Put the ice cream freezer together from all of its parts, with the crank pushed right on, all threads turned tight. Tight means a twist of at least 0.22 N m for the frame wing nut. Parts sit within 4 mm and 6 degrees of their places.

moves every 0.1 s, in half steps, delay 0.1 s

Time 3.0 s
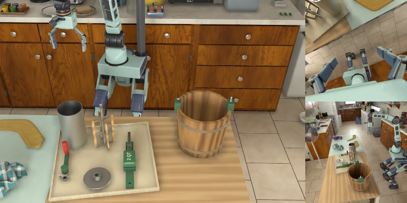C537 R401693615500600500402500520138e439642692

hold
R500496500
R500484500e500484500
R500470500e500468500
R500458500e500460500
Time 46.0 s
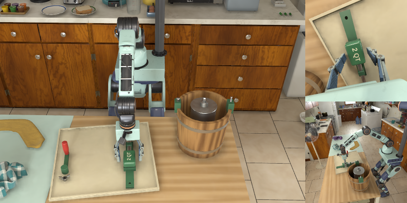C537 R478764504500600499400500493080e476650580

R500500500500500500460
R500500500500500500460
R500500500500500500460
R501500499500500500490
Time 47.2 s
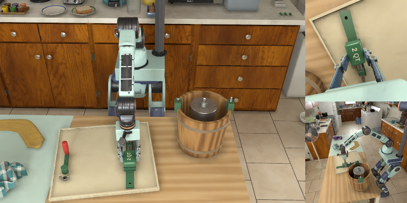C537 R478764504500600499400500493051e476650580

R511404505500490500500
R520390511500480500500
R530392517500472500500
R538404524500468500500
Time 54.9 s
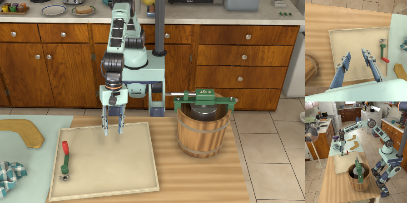C537 R461719496494598482404489473045e471633595

R410548473490536496500
R410550473491538495500
R413554473491536495500
R416556476490536493500
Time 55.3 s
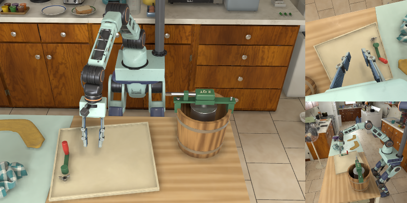C537 R442730490492597478400492501045e464639590

R413558479490536493500
R416564481491532495500
R425570484493528496500
R435572491494520497500
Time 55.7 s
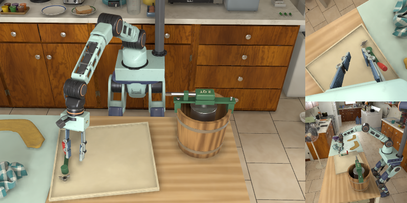C537 R423744486491596474404498527045e457649584

R453566497496512499500
R476542499
R492516500
R499502501499500499500
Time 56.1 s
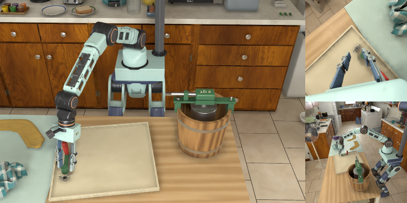C537 R415756485490596473406500534045e451657580

hold
R501500499500500500500
R501500499
hold
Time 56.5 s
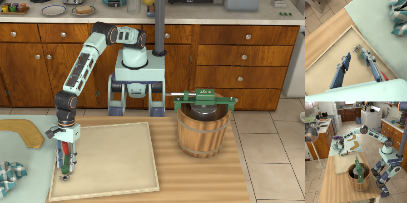C537 R415756485490596472406500534045e450657580

hold
R494524489500498500500
R488546481500496500500
R488556481
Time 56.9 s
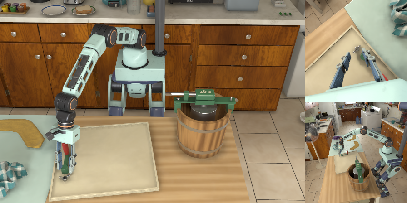C537 R414759483490596473406500533044e450659579

R494544486
R497526492
hold
R500500500
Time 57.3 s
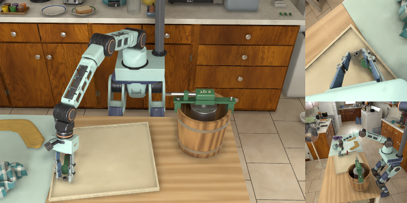C537 R412767481491596473405500533045e448668576

R501500501500500500460
R500500500500500500460
R500500500500500500460
R500500500500500500469
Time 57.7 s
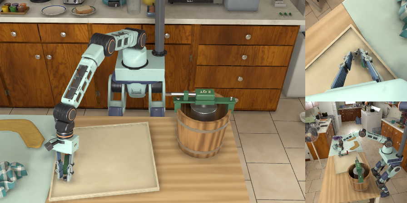C537 R412767481491596472405500533025e448668576

hold
hold
hold
hold
R504468501
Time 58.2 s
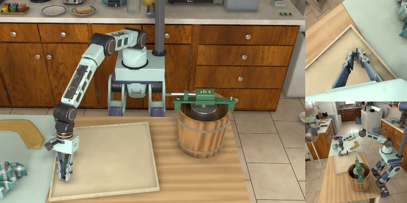C537 R412767481491596472405500533017e448668576

R513434504
R534414510
R554418518501498499500
R570424522
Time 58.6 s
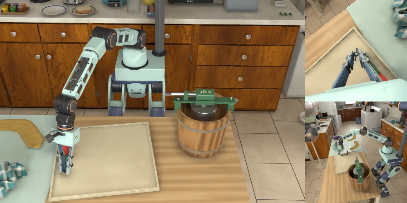C537 R416756482491596472405500533017e451660579

R579430524500496500500
R584438527
R587440527503496500500
R589444528503496500500
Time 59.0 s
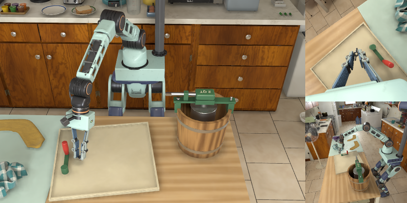C537 R433740487491595471405500530017e461644586

R589450528
R591450528500496500500
R591452528
R593454530501496499500
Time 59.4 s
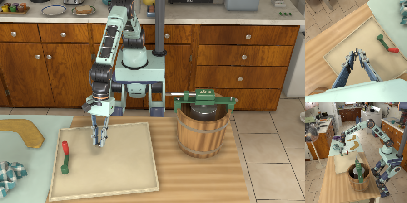C537 R453728494492595471404500528017e471633595

R593456530501496499500
R594456531500496500500
R596458530500496500500
R596460530501496499500
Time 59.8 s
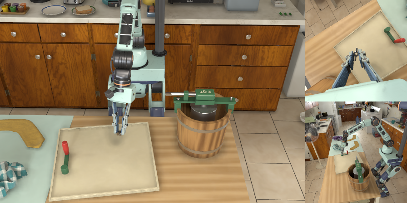C537 R473718500492595471403500525017e480625604

R596462530503496500500
R596462530500496500500
R596462530500496500500
R597464531500496500500
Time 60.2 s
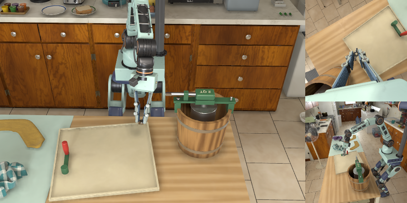C537 R494710507493595471403500522017e486622611

R599466530500496500500
R600466531500496500500
R599468532500496500500
R597472531500496500500
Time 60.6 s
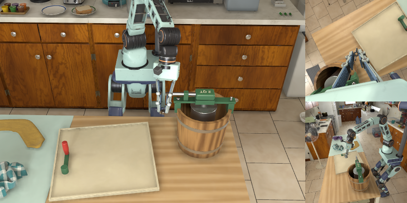C537 R516702514494595470402499519017e492620616

R599472532
R601472532500496500500
R601474532500496500500
R600478531500496500500
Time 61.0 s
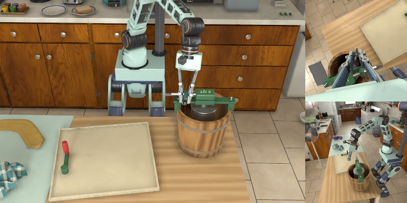C537 R538695521494595470401499517017e499621618

R603480531500496500500
R601484532500496500500
R603490534500496500500
R603498534
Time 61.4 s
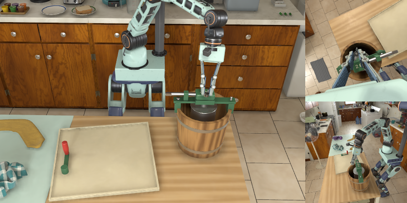C537 R560691528494595470401499514017e508624616

R600508531499496499500
R586526526
R563540521
R536532512
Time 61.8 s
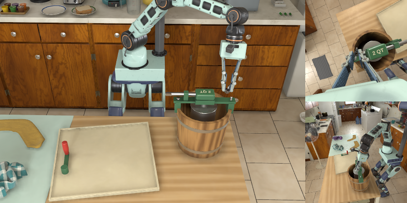C537 R581693535495595469401498512017e520631615

R513512504
R500502500
hold
hold
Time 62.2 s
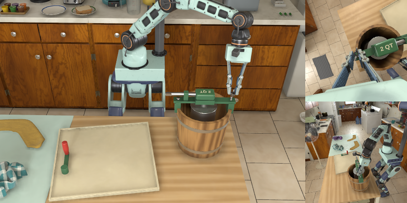C537 R586697536495595469401499512017e522633614

hold
hold
R502508516
R505516527500500497500
R504518523
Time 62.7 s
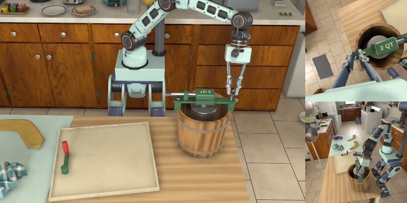C537 R586699538496595469401499512017e522632615

R502516510
R501520501
R500520500
R499520499e496502493
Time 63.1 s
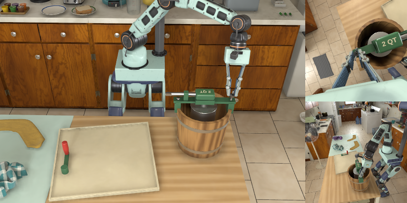C537 R586703540497595469401500512017e521631617

R500520500
R500514500
hold
hold
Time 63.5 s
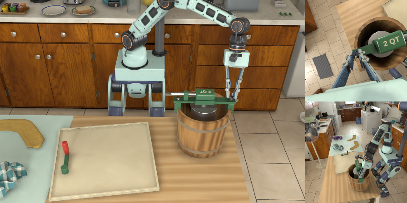C537 R586705540497595469401501512017e521631616

R500508500501500501538
hold
hold
hold
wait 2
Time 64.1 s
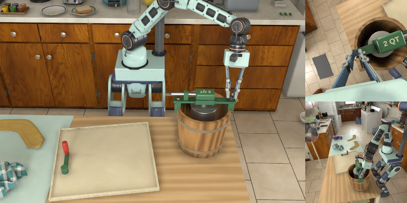C537 R586705540497595469401500512017e521631616

hold
hold
hold
R500500500
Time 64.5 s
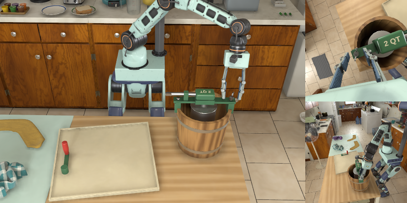C537 R586706540496595469401500512056e521631616

R500500500506500500500
R500500500517500497500
R501500496527500495500
R500500494532500498500
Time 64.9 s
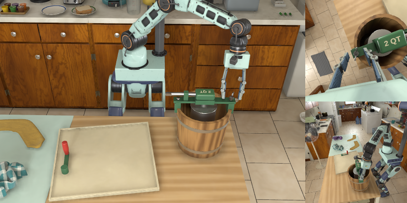C537 R586706540498597477401500512056e521633614

R500502497532500498500
R501502499525500496500
R500500500516476498500
R500500500508436500500
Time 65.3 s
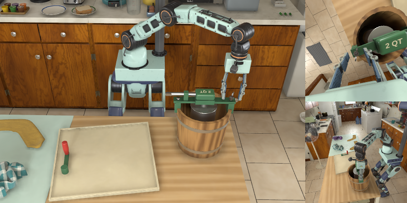C537 R586706539500600498400500510056e524643602

R500500500503408500500
R499502499499400499500
R500500500499396499500
R500500500500396500500
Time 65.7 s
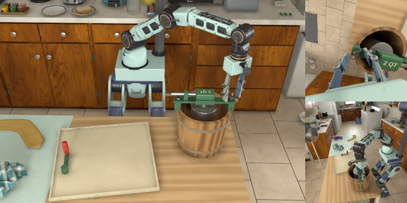C537 R586706540500600500416500445056e523646599

R500502500500398500500
R500500500500398500500
R500498500500400500500
R500500500500400500500
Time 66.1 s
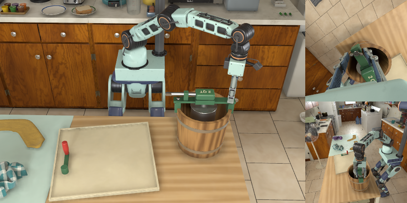C537 R586706540500600500480500402056e521646597

R500500500499398499500
R500500500500398497500
R500500500500398500500
R501500501500398500500
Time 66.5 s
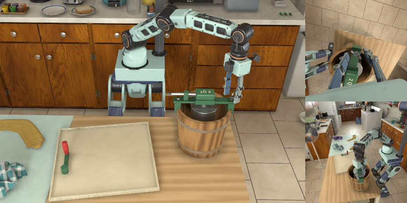C537 R586706540500600500554500416056e520647596

R501500501500398500500
R499500499500398500500
R500500500500422500460
R500500500500462500460
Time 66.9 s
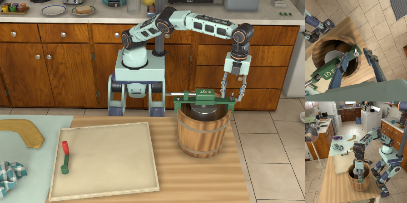C537 R586706540500600500597500475055e519648594

R500500500500490500460
R500500500500500500460
R500500500500502500468
hold
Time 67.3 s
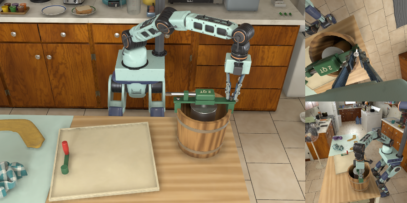C537 R586706540500600500599500485018e519648594

hold
hold
R500500500500522500500
R500500500500564500500
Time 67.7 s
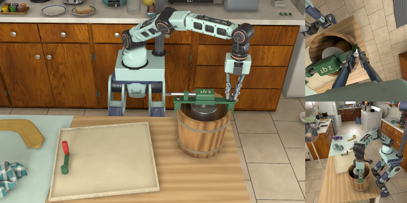C537 R586706540500600500598500482017e519648594

R500500500500592500500
R500500500500600500500
R500500500500602500500
R500500500500602500500
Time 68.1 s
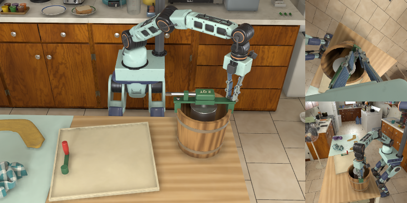C537 R586706540500600500566500425017e519647595

R500500500501602501500
R499500501500600503500
R499500501500602503500
R499500501500604500500
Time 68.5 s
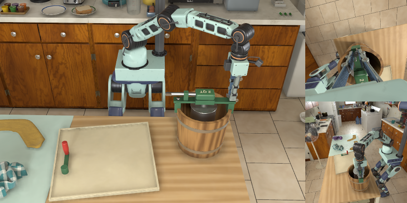C537 R587706539500600500495500400017e521646597

R499500501500602500500
R499500501501600501500
R499500501501600501500
R500500503501600501500
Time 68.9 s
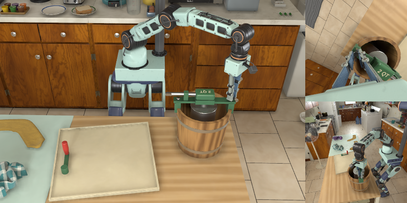C537 R586706539500600500427500432017e523646599

R500500503501602501500
R500500503501600501500e502500504
R500500503500600500500
R500500503500602500500
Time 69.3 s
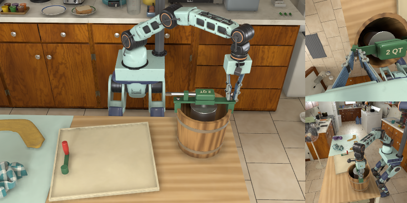C537 R586706539500600500400500502017e524646600

R500500503501602501500
R502500504501600501500
R503500503501600501500
R503500503500600500500
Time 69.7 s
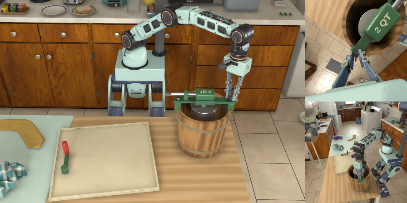C537 R586706539500600500430500571017e525645602

R503500503499602501500
R503500503500602500500
R503500503500600500500
R503500500500602500500
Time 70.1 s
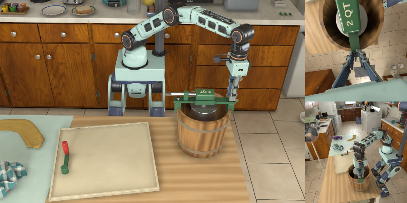C537 R586706540500600500500500600017e527645604

R503500500500580500538
R503500500500538500500
hold
hold
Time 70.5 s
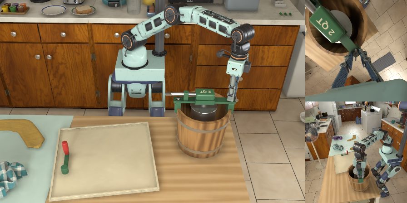C537 R586706540500600500544500590031e529645605

hold
hold
hold
hold
R500500500500454500500
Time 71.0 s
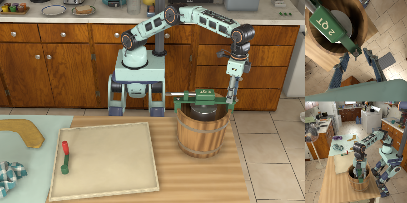C537 R586706540500600500544500590056e529645605

R500500500500408500500
R500500500500394500500
R500500500500392500500
R500500500500390500500
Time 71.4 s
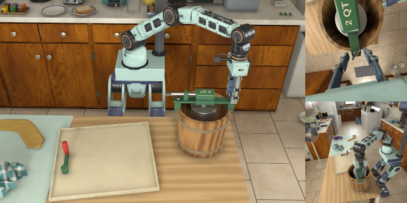C537 R586706540500600500482500598056e528645604

R499500499500392500500
R500500500501394499500
R500500500501392499500
R499500499500392500500
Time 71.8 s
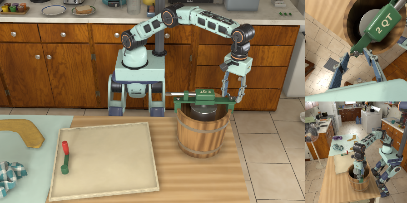C537 R586706540500600500415500553056e526645602

R500500500500392500500
R500500500500392500500
R500500500501392499500
R499500501501392499500
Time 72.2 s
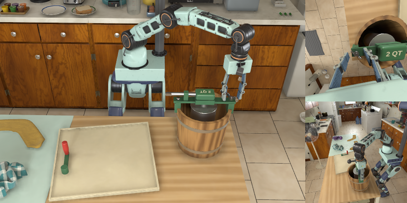C537 R586706540500600500403500474056e524646600

R500502500500394500500
R501500501499394499500
R500500500500392500500
R500498500500392500500
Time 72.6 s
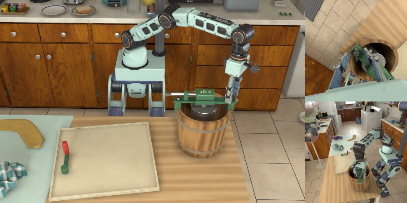C537 R586706540500600500452500412056e522646598

R500502500500392500500
R500500500501392499500
R500500500501392499500
R500500500499394499500
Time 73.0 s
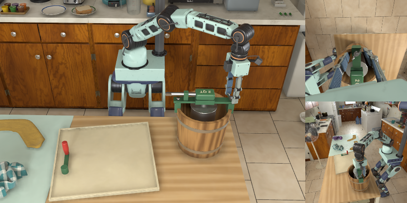C537 R586706540500600500532500405056e521647596

R500500500499394499500
R500500500500392500500
R500502500500394500500
R501500501500392500500
